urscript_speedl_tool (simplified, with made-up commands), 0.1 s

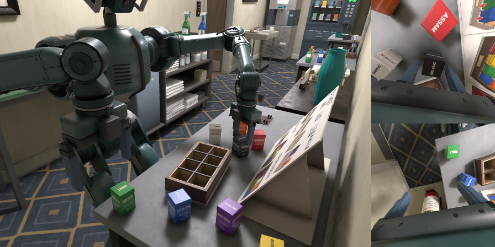R -154 297 405, 1 100 -1, 55 0 84, 110. L 213 443 797, 1 100 -1, 48 -1 -88, 61. Base. Camera 516, 1 44 90, 100 -2 0

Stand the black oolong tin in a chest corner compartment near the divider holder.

right: speedl(in_tool([0.000, 0.000, 0.000, 0.00, 0.00, 0.00]), a=5)
right: rq_move(0)
left: speedl(in_tool([0.000, 0.000, 0.000, 0.00, 0.00, 0.00]), a=5)
left: rq_move(158)
set_base([0.000, 0.000, 0.00])
